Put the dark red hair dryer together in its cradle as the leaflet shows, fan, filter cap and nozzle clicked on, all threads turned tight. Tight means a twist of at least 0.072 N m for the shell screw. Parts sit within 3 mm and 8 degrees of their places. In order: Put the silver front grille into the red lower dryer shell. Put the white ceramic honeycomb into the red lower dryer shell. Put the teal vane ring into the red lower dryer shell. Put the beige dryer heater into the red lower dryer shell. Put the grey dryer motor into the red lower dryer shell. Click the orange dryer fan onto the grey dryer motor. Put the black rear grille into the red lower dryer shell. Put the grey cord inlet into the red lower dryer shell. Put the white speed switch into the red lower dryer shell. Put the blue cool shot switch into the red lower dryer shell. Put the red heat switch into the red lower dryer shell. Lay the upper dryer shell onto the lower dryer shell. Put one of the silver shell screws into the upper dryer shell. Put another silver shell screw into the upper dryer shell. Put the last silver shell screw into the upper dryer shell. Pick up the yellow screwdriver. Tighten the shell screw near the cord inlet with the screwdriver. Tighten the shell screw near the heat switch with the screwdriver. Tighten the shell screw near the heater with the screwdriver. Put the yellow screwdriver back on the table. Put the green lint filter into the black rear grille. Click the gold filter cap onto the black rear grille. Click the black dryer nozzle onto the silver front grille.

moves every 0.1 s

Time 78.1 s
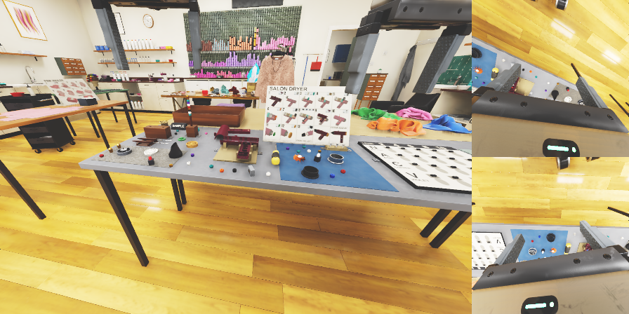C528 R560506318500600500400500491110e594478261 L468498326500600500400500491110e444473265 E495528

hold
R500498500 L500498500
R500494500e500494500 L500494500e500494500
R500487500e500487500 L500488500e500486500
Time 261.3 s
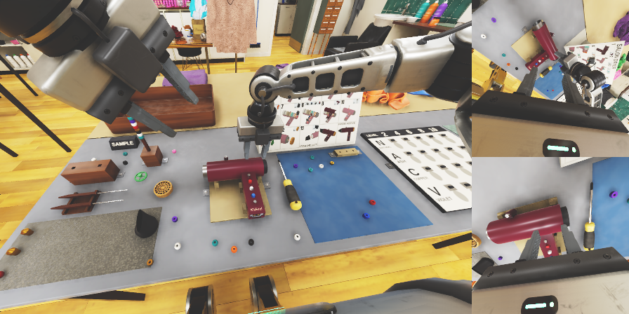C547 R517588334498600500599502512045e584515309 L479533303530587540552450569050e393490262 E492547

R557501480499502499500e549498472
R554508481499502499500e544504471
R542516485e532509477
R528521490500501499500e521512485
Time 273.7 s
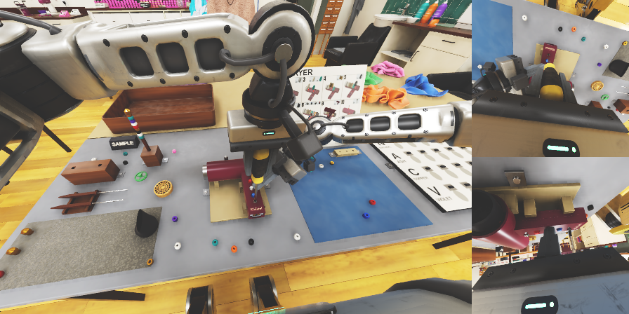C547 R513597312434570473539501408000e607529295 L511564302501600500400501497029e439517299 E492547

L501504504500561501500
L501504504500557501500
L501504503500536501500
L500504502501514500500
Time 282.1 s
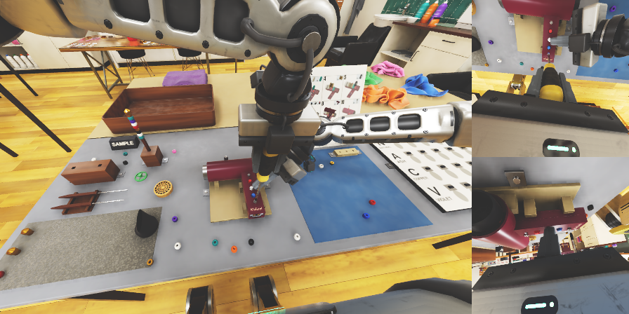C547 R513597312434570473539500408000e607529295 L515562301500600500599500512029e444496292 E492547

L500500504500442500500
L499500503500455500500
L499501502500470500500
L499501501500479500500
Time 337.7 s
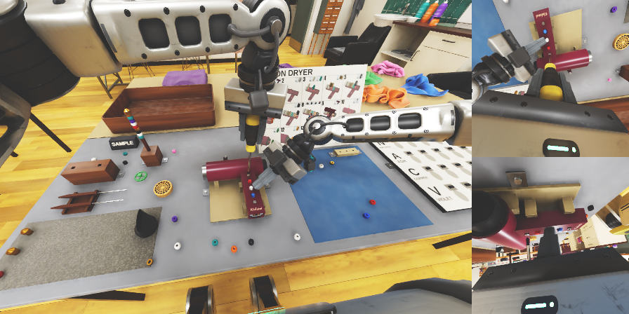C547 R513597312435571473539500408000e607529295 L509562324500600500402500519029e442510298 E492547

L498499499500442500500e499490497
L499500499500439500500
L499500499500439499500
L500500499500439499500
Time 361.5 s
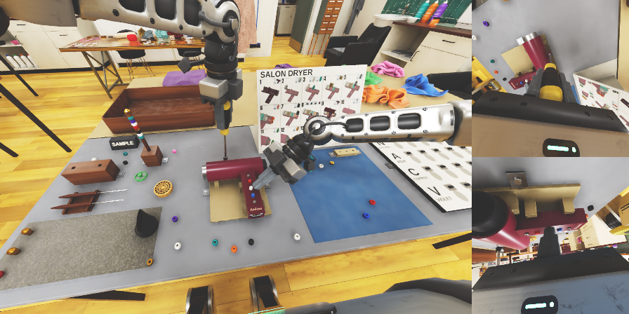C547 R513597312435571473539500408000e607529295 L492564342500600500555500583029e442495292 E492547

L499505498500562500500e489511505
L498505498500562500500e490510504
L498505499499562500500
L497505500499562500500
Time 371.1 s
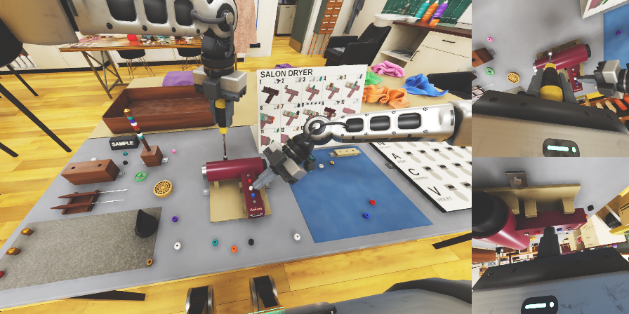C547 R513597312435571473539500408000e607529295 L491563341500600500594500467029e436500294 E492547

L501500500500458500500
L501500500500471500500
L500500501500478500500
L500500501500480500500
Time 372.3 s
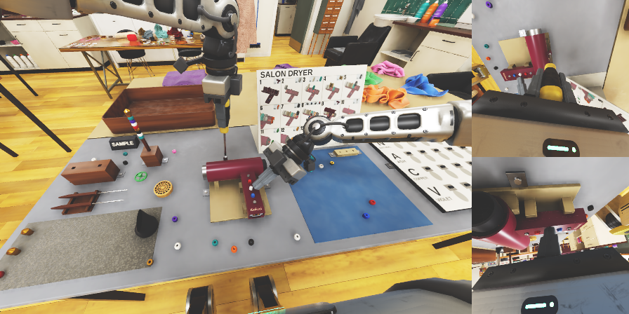C547 R513597312435571473539500408000e607529295 L491563343500600500513500599029e443493291 E492547

L499507501500464500500
L500509501500488500500
L500507500500506500500
L500506500500516500500
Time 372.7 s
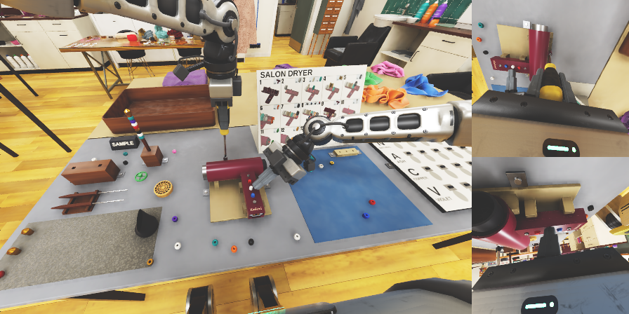C547 R513597312435571473539501408000e607529295 L491565343500600500499500600029e445492291 E492547

L500506500500520500500
L500505500500521500500
L500505500500521500500
L500505499500524500500
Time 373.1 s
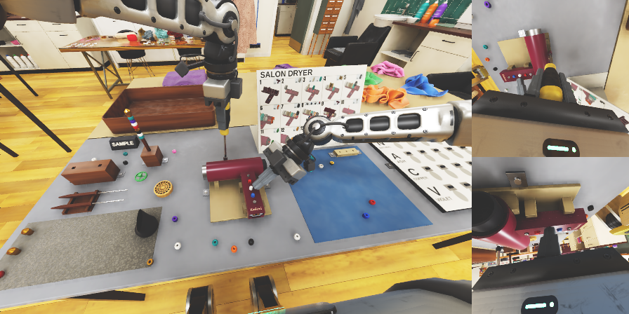C547 R513597312435571473539500408000e607529295 L492565343500600500528500596029e443494291 E492547

L500505499500538500500
L499505499500550500500
L499505499500544500500
L499505499500530500500
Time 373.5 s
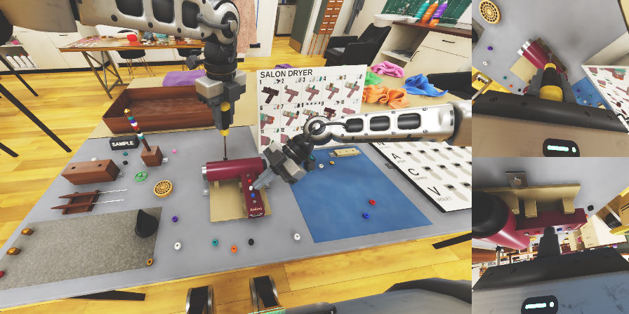C547 R513597312435571473539500408000e607529295 L492565342500600501576500565029e441496293 E492547

L499505500500523500500
L499505500499522500500
L499505500499521500500
L499505500500524500500
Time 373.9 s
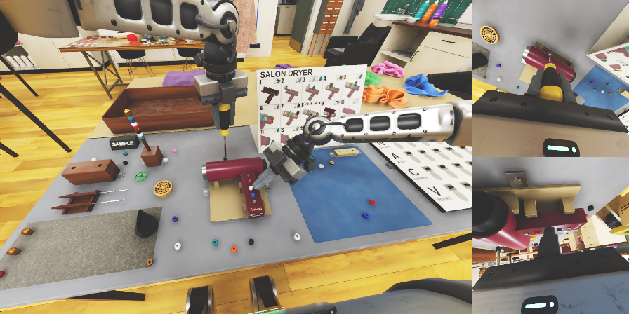C547 R513597312435571473539500408000e607529295 L491565342500600500592500539029e439498293 E492547

L498505499500538500500
L498505499500550500500
L498505500499543500500
L498505500499530500500
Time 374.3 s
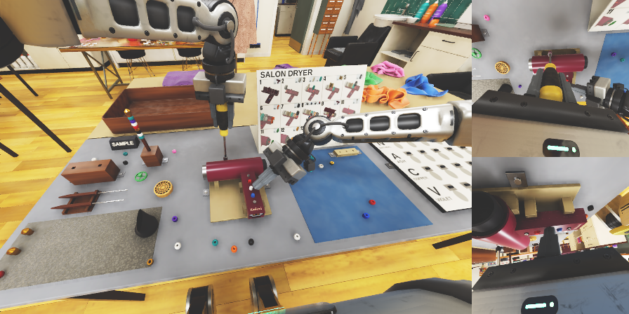C547 R513597312435571473539500408000e607529295 L491565341500600500598500482029e437500294 E492547

L499505500499523500500e499503501
L499505500500522500500
L499505500500521500500
L498505500499524500500
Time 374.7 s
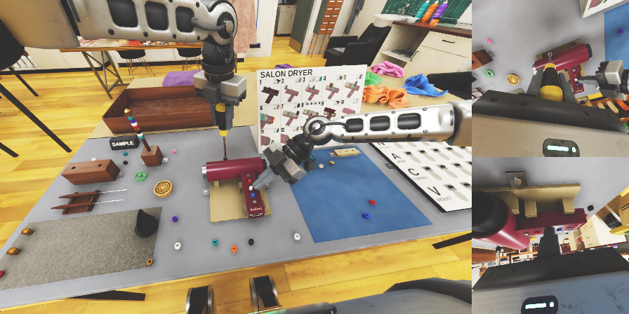C547 R513597312435571473539500408000e607529295 L491565341500600501588500453029e436501294 E492547

L498505501499538500500
L498505501499552500500
L497505501499559500500
L497505501500562500500
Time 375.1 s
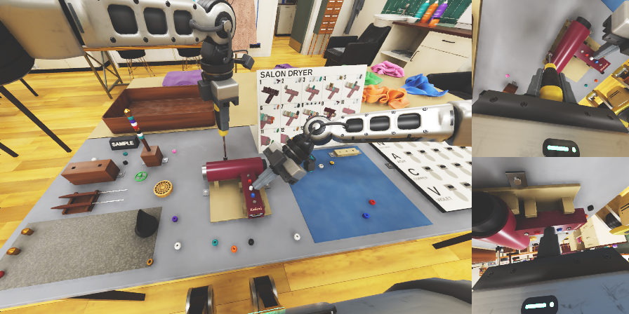C547 R513597312435571473539500408000e607529295 L490565342500600500533500406029e435504295 E492547

L498505502500562500500
L498505502500562501500e500508503
L499505503499562501500e500507501
L499505503499562501500
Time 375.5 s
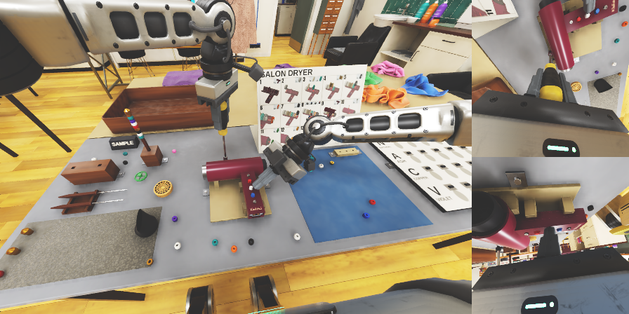C547 R513597312435571473539500408000e607529295 L490565342500600500447500415029e434507296 E492547

L499505503500561500500
L499505502500559500500
L500505502500546500500
L500505502500531501500
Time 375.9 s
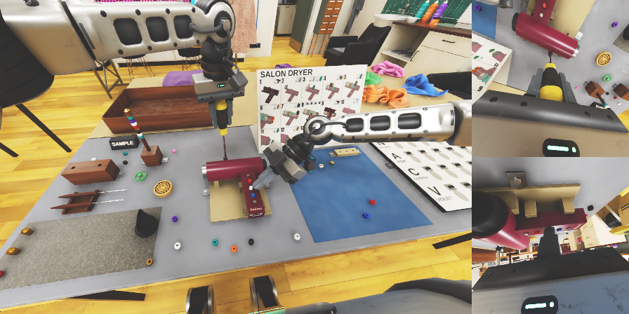C547 R513597312435571473539500408000e607529295 L490565343500600500404500472029e434510297 E492547

L500505501500523501500
L499505501500521500500
L499505501500521500500
L500505502500519500500
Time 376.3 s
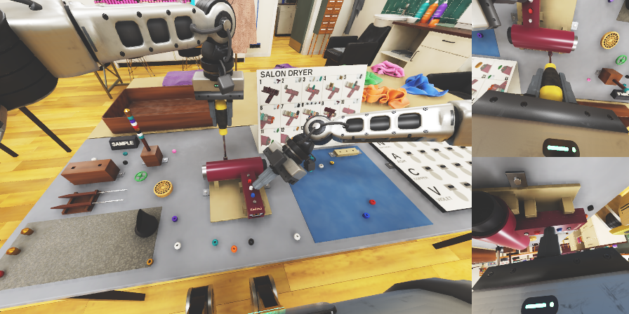C547 R513597312435571473539500408000e607529295 L490565343500600500400500501029e434511297 E492547

L500505501500512501500
hold
L499505501500502500500
hold
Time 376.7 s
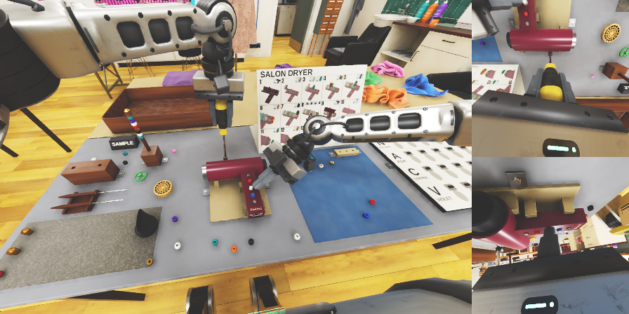C547 R513597312435571473539500408000e607529295 L490565343500600500400500508029e434512298 E492547

hold
L499498501500502500500
L499493501500499500500
L499493500500478500500
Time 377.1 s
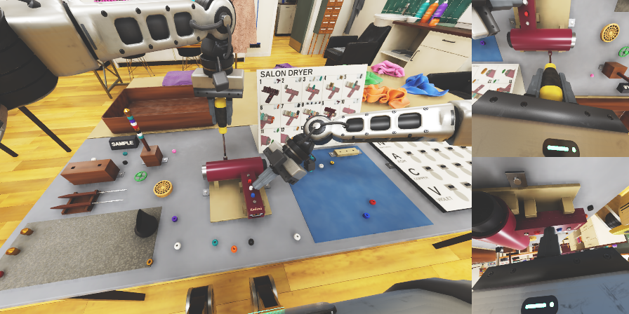C547 R513597312435571473539500408000e607529295 L490563343500600500400500505029e434511297 E492547

L499496499500454500500e501490498
L498500499500442500500
L498500499500440500500
L499500499500439500500
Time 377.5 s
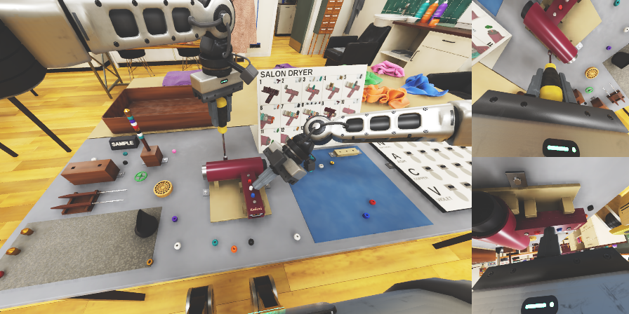C547 R513597312435571473539500408000e607529295 L489563342500600500429500429029e434508296 E492547

L500499499500439500500
L500500498500439500500
L500501498500439500500e501491497
L501500498500439500500
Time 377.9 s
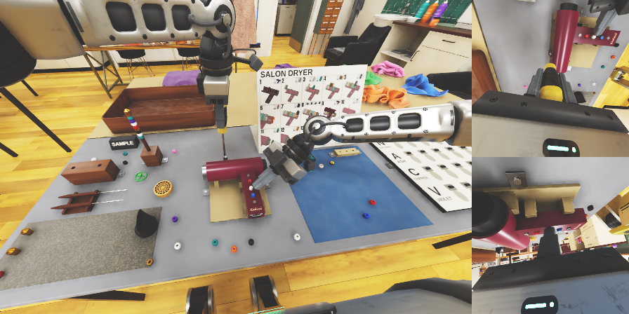C547 R513597312435571473539500408000e607529295 L490563342500600500512500401029e434505295 E492547

L502499498500439499500
L502500499500439499500
L501500500500439500500e505489496
L502500500500440500500
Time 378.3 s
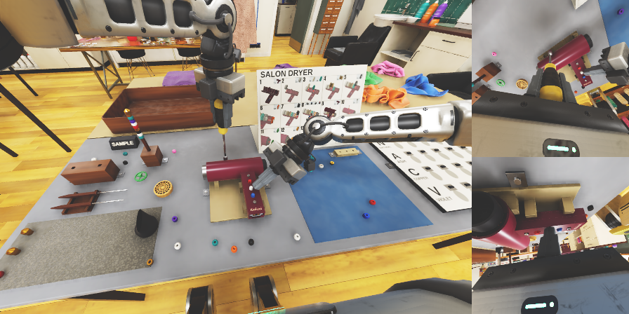C547 R513597312435571473539500408000e607529295 L490563341500600500585500447029e436501294 E492547

L502500501500440500500
L501500501500439500500
L501500502500439500500
L502500502500439500500
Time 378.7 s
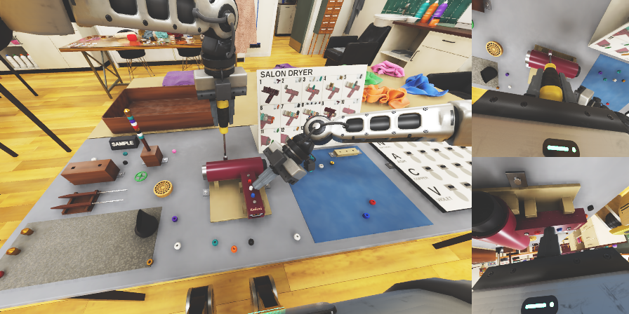C547 R513597312435571473539500408000e607529295 L491563342500600500595500532029e438497293 E492547

L501500502500439500500e510489495
L501500502500439500500
L500500502500439500500
L500501502500439500500
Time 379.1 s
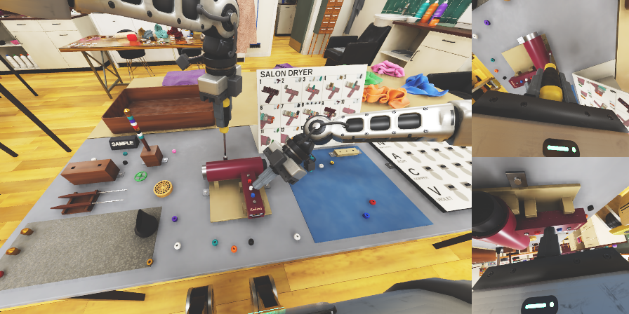C547 R513597312435571473539500408000e607529295 L491563342500600500534500594029e442493291 E492547

L499503502500444500500
L499507502500464500500
L500510501500490500500
L501507499500523500500
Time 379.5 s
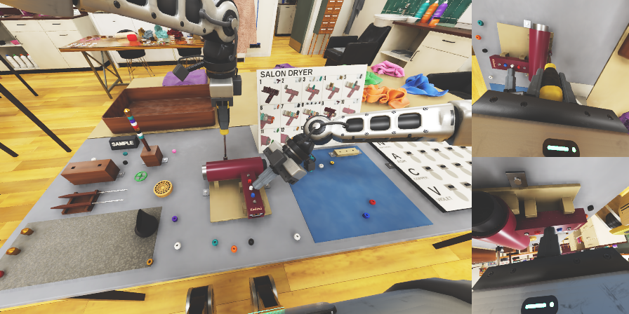C547 R513597312435571473539500408000e607529295 L491564343500600500497500600029e445492291 E492547

L500506499500545500500
L500505499500543500500
L499505500500530500500
L499505500500523500500
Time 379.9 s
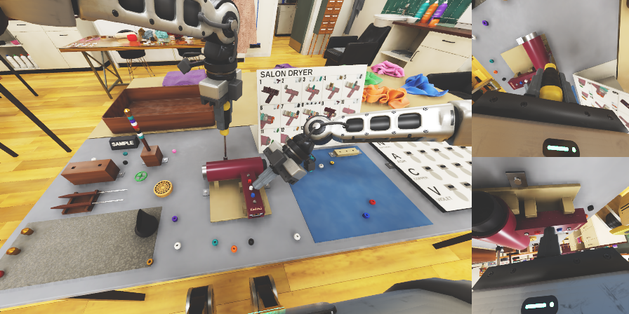C547 R513597312435571473539500408000e607529295 L491565342500600500548500588029e442495292 E492547

L499505500500521500500
L500505500500521500500
L499505500500524500500
L499505499500538500500e495504502
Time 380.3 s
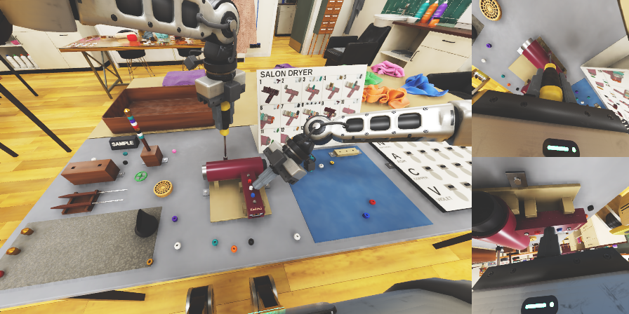C547 R513597312435571473539500408000e607529295 L491565342500600500575500567029e441496293 E492547

L498505499500552500500
L498505499499560500500
L498505499499561500500
L497505499500562500500
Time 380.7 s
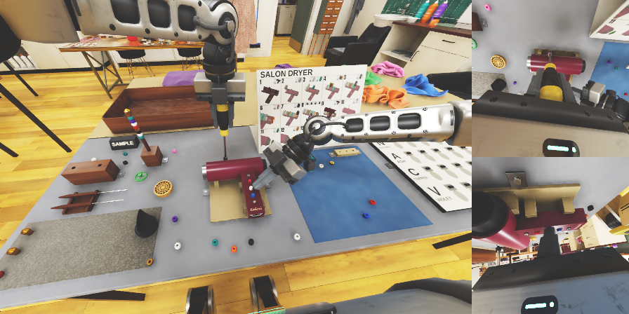C547 R513597312435571473539500408000e607529295 L491565341500600500599500488029e438499294 E492547

L497505500500562500500
L497505501499562500500
L497505501499561501500
L497505501500561500500e495508502
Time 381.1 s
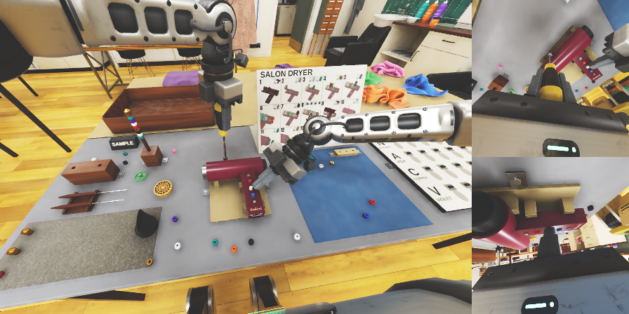C547 R513597312435571473539500408000e607529295 L490565341500600500553500415029e435504295 E492547

L497505501500562500500
L498505502500562501500
L498505503500562501500
L498505503499562501500
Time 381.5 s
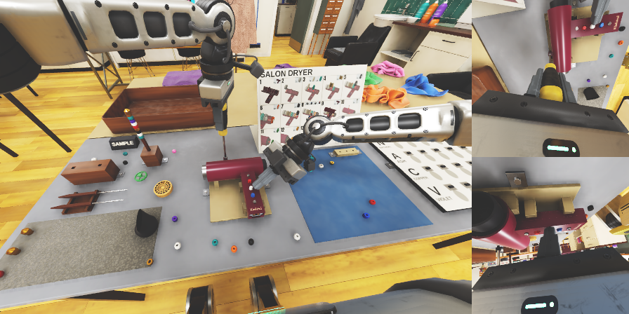C547 R513597312435571473539500408000e607529295 L490565342500600500468500405029e434507296 E492547

L499505503499562501500
L499505503500561501500
L499505502500561500500e500506502
L500505502500562500500
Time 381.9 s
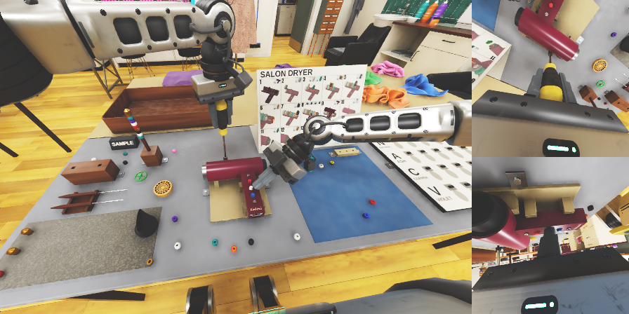C547 R513597312435571473539500408000e607529295 L490565343500600500406501465029e434510297 E492547

L500505502500558501500
L500505502500537501500
hold
L499505501500503500500
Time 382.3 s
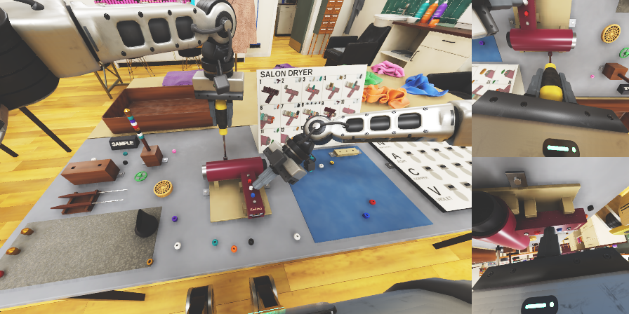C547 R513597312435571473539500408000e607529295 L490565343500600500400500508029e434511298 E492547

hold
L499504501
L499499501500502501500
L499493501500500501500
L498492500500478500500
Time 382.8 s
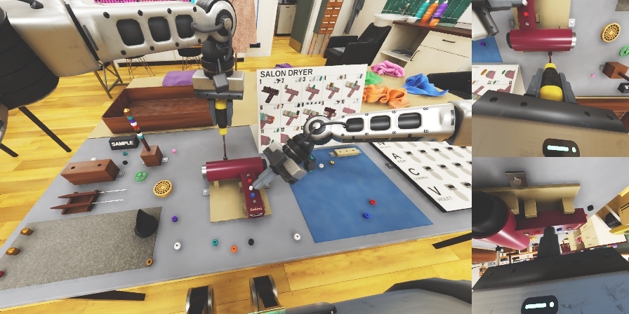C547 R513596312435571473539500408000e607529295 L490564343500600500400500508029e434511297 E492547

L499496499500454500500
L499500499500442500500
L499500499500440500500e499491497
L499500498500439500500
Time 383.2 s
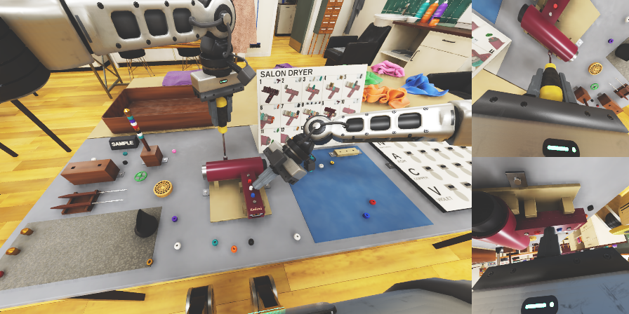C547 R513597312435571473539500408000e607529295 L490563343500600500422500437029e434508296 E492547

L499500498500439500500
L500500498500439500500
L500500499500439500500
L501500499500439500500e503490497
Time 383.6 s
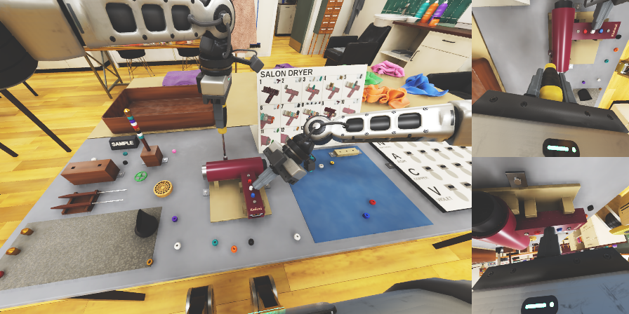C547 R513597312435571473539500408000e607529295 L489563342500600500500500400029e434505296 E492547

L501500499500439500500
L502500499500439500500
L502500499500439500500
L502500500500439500500
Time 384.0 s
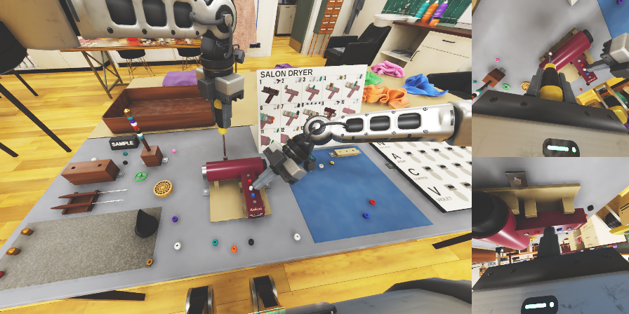C547 R513597312435571473539500408000e607529295 L490563341500600500578500438029e436501294 E492547

L502500500500440500500e506489496
L502500501500440500500
L502500502500439500500
L501500502500439500500
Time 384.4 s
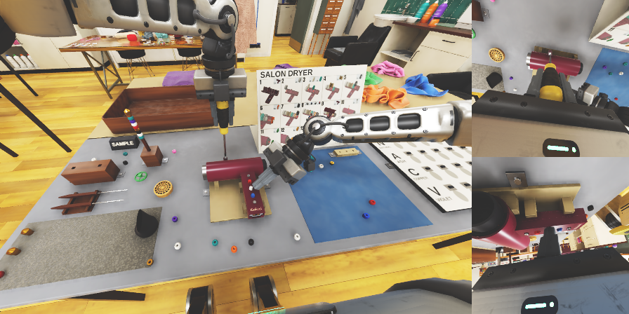C547 R513597312435571473539500408000e607529295 L491563341500600500598500522029e439498293 E492547

L501499502500439500500
L501500502500439500500e510489495
L500500502500439500500
L499501502500439500500
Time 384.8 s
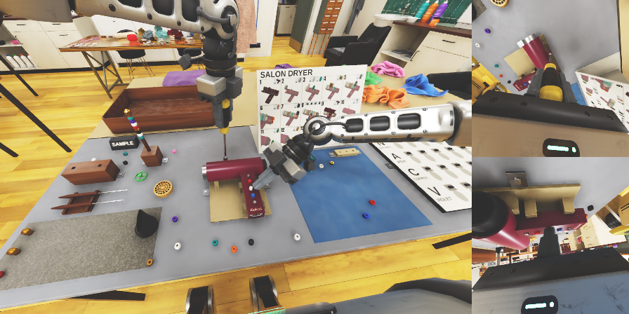C547 R513597312435571473539500408000e607529295 L491563342500600500544500590029e442493291 E492547

L499503502500443500500
L499507502500464500500
L500509501500491500500
L501508499500523500500
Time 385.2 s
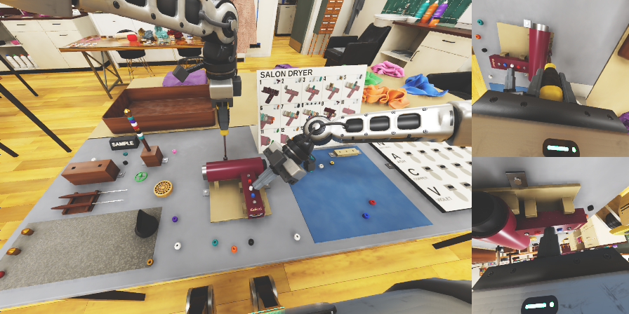C547 R513597312435571473539500408000e607529295 L491565343500600500493500600029e445492291 E492547

L500506499500547500500
L500505499500559500500
L499505498500562500500
L499505498500562500500
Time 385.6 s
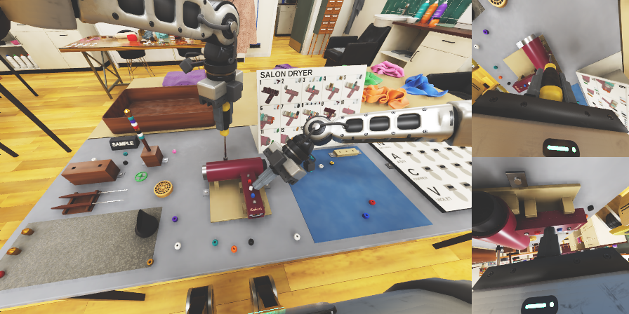C547 R513597312435571473539500408000e607529295 L491565342500600500564500577029e441496292 E492547

L498505499499562500500e493510504
L498505499499562500500
L498505499500559500500
L498505499500546500500
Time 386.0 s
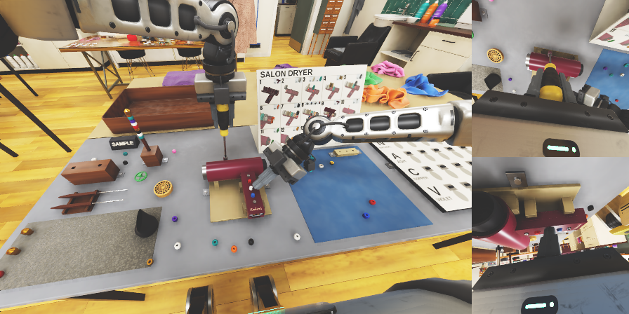C547 R513597312435571473539500408000e607529295 L491565341500600500600500501029e438499294 E492547

L498505500499531500500
L499505500499523500500
L499505500500522500500
L499505500500522500500
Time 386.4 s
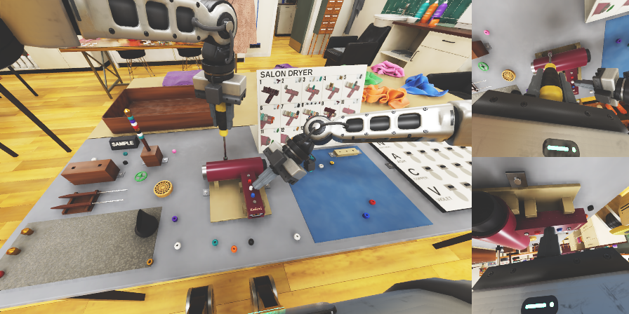C547 R513597312435571473539500408000e607529295 L491565341500600500593500464029e436501294 E492547

L498505500500522500500
L498505500499522500500
L498505500499522501500
L499505500500522501500
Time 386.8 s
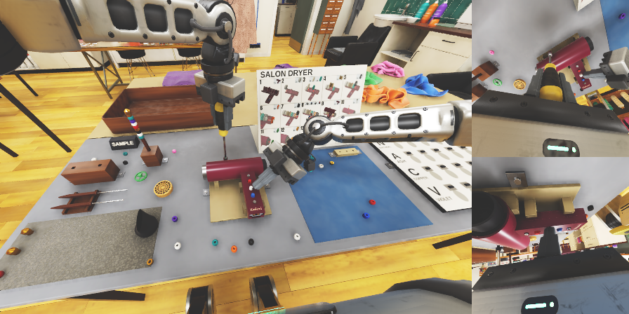C547 R513597312435571473539500408000e607529295 L490565341500600500579500438029e435502295 E492547

L498505500500522501500
L498505501499522500500
L498505501499525500500
L498505501500539501500
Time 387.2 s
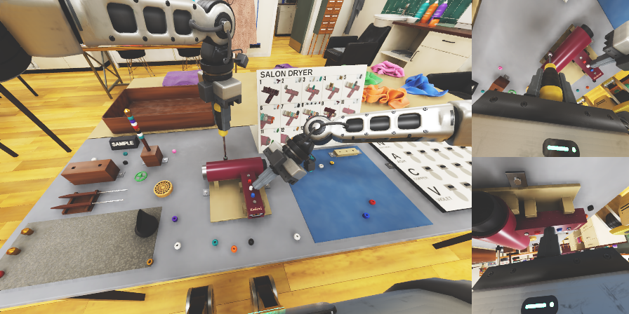C547 R513597312435571473539500408000e607529295 L490565342501600500556500417029e435504295 E492547

L498505501500551501500e499506502
L498505501500545501500
L498505501500532501500
R500500501 L500501501500487500500
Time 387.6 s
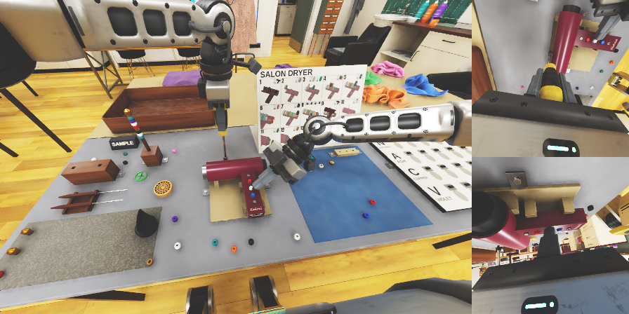C547 R513597312435571473539500408000e607529295 L490565342500600500503500400029e434505296 E492547

hold
L500501500500489500500
hold
hold
